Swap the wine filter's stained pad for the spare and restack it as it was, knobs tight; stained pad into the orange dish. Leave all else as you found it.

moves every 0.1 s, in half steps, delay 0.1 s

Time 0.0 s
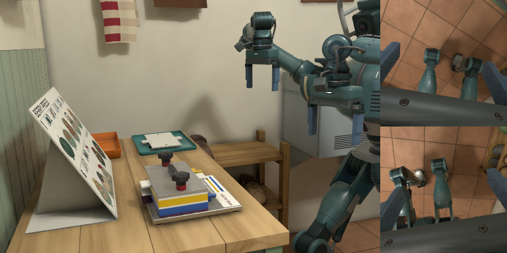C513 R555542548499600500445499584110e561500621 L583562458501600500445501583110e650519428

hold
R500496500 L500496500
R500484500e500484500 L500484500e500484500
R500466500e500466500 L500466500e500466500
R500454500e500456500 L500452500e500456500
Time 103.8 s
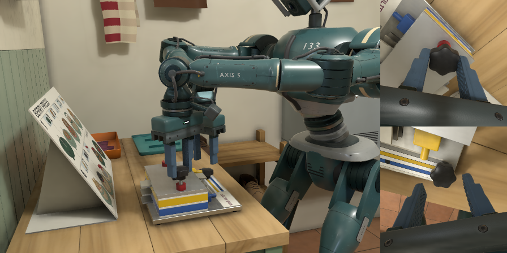C513 R504582478500600500429500570050e483508549 L490570429500600500431500428036e564519424

R500542500500500500460 L500514500500506498500
R500526500500500500460e502508492 L500508500500546500500
R500510500500500500460 L500506498500588502500
R498502500500500500463 L500506498500610502500
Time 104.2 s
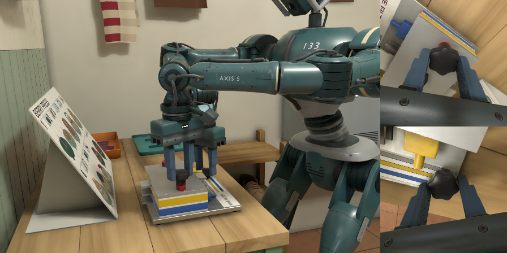C513 R504589478500600500429500570037e483512547 L490572429500600500416500445036e564520424

L500506498500614502500
L500506498500614502500e503496497
L498506498500614502500
L498506498500614502500
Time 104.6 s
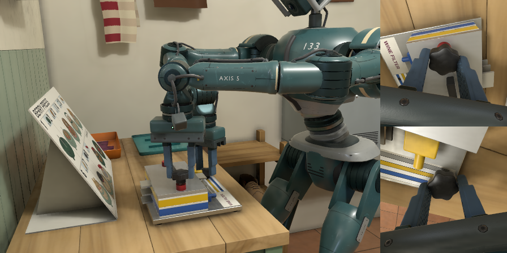C513 R504589478500600500429500570036e483512547 L490572429501600500403501525036e564520424

L498504498499606504500
L498500498499568504500
L498494498502526502500
hold
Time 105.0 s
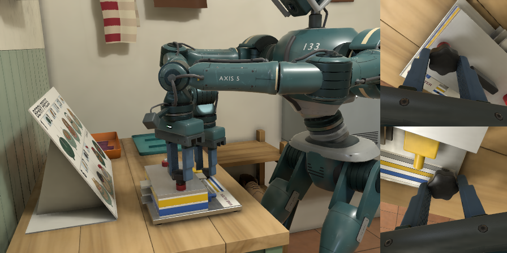C513 R504589478500600500429500570036e483512547 L490572429501600500435501576036e564520424

R500502500 L496492499
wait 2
L498496500
L500498500502500502510
hold
L500500500
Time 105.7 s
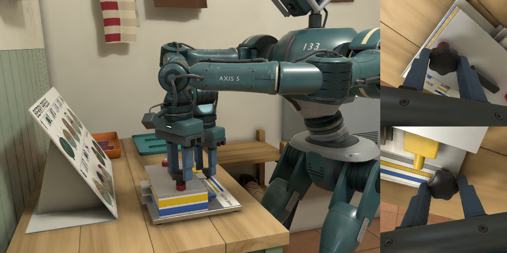C513 R504589478500600500429500570036e483512547 L490572429501600500436501577038e564520424

hold
L500500500498498502500
L500486500489498502500
L498474500481500502500e500472502
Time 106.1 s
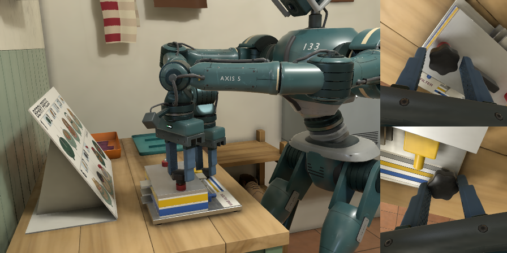C513 R504589478500600500429500570036e483512547 L490572429500600500435500576046e565520423

L488480506479502501500
L482494508479500501500
L486502507485500501500
hold
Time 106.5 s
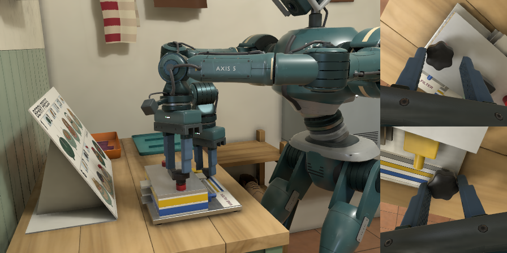C513 R504589478500600500429500570036e483512547 L488568430499599485435510576046e563516426

L500500500500500500500
hold
hold
L500506498
L497512495
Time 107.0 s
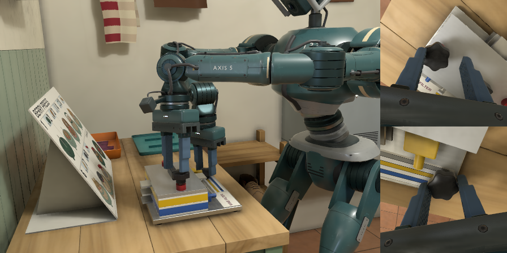C513 R504589478500600500429500570036e483512547 L487568430499599483435512575046e562515426

L487516487
L472518479
L464518496
L467518519
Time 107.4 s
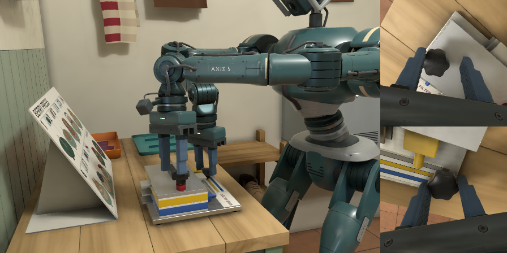C513 R504589479500600500429500570036e483512547 L485569428499598483435513575046e560516429

L484518535
L507520543
L528522529
L542522505
